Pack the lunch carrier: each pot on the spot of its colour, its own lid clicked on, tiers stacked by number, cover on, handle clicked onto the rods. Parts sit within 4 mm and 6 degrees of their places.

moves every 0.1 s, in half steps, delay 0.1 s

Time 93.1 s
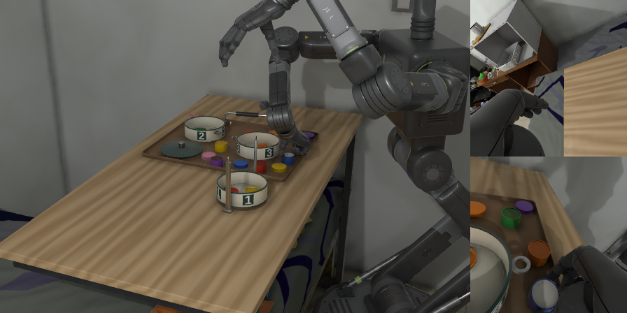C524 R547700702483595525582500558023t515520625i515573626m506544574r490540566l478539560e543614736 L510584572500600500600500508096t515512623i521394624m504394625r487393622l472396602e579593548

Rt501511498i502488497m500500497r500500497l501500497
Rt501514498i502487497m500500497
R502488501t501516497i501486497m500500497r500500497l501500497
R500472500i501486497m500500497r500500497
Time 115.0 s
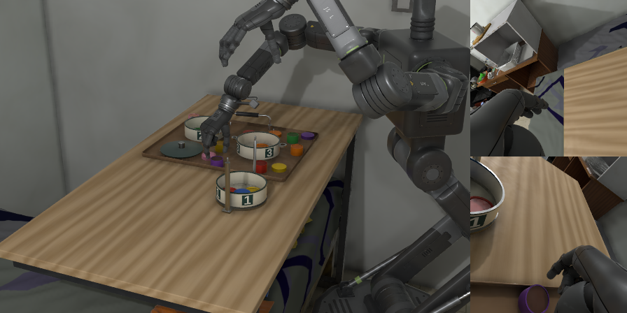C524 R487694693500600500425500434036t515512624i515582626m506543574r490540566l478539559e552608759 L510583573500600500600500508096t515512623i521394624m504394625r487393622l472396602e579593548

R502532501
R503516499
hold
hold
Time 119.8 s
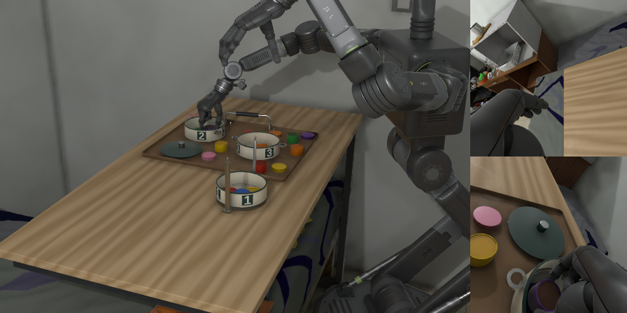C524 R479696753502600497413500451022t514521624i514572625m507545563r490543556l478542550e569618780 L510583573500600500600500508096t515512623i521394624m504394625r487393622l472396602e579593548

R501508498
hold
hold
R503498499t501507499i501493499
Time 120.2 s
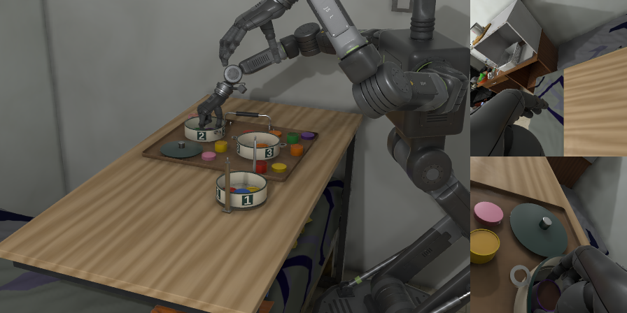C524 R479699753501600497413499451023t513521624i514572625m507545563r490543556l478542550e569619779 L510583573500600500600500508096t515512623i521394624m504394625r487393622l472396602e579593548

R503496499t501500500i500499500
Rt500499500i500501500
Rt500499500i500502500
Rt500498500i500502500
R500494500t500497500i500502500
R500478500t500492500i500507500m500499504r500498504l500499503
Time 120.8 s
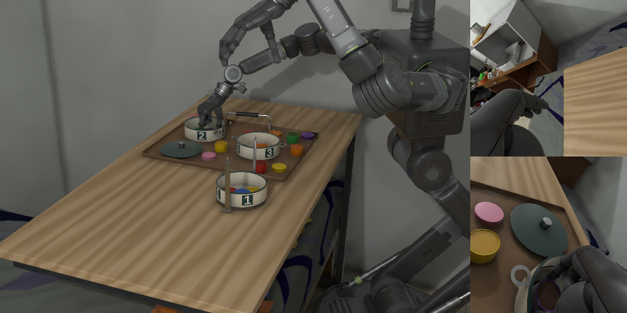C524 R479698753501600497413500451026t514519625i514575625m507545563r490543556l478542550e569619779 L510583573500600500600500508096t515512623i521394624m504394625r487393622l472396602e579593548

R503456499t501491500i501509500m500498507r500499504
R513428499t501494500m500498507r500498507l501498506
R526412501500498500500m500500506l500499503
R545422501500482500500m500500505r500500503l501498503
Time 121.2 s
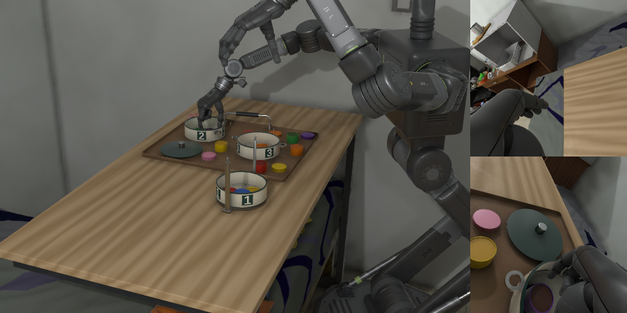C524 R480691753501600497413500451038t514510625i515583625m507543569r490541560l478540554e571616781 L510583573500600500600500508096t515512623i521394624m504394625r487393622l472396602e579593548

R561448502501464498500r500500502l501499503e540484529
R568474502500448500500r500500502e537498524
R571488502500438500500e527506518
R580500503500432500500r500500501l500500501e529510517
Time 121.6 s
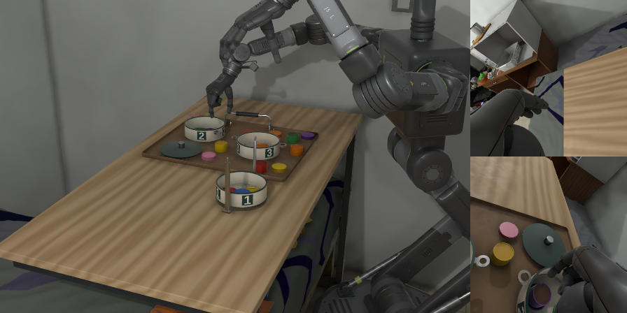C524 R490680753502600498424500434039t515509625i515584625m507543574r490541565l479539558e579611787 L510583573500600500600500508096t515512623i521394624m504394625r487393622l472396602e579593548

R588504501500430500500e528512516
R594510503500432500500e532508517
R599510503500432500500e530504516
R599512503500432500500
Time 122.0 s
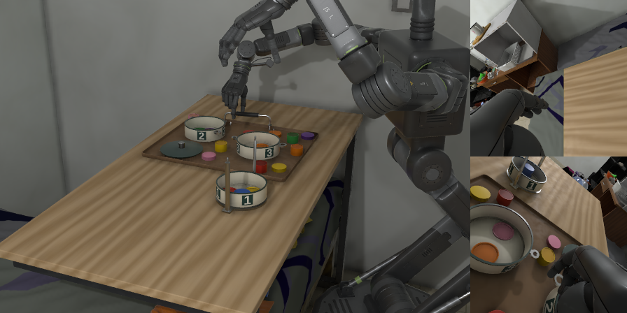C524 R504680754502600499457500410039t515509625i515584625m507543574r490541566l479539559e586613791 L510583573500600500600500508096t515512623i521394624m504394625r487393622l472396602e579593548

R597512502500432500500
R597512502500432500500
R597512502498432499500
R600512502498430499500
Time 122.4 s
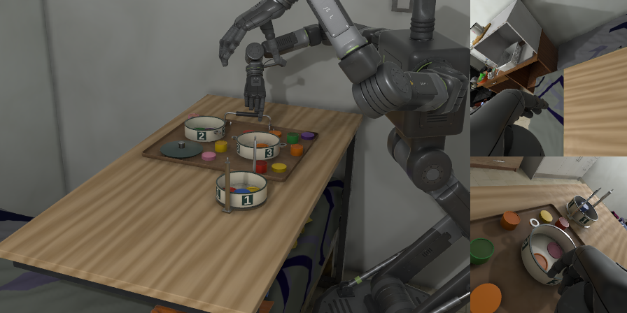C524 R526683755501600500508500400039t515509625i515584625m507543574r490541566l479539559e592614794 L510583573500600500600500508096t515512623i521394624m504394625r487393622l472396602e579593548

R599510503500432500500
R599510503500432500500
R594512503500432500500
R584510503500432500500
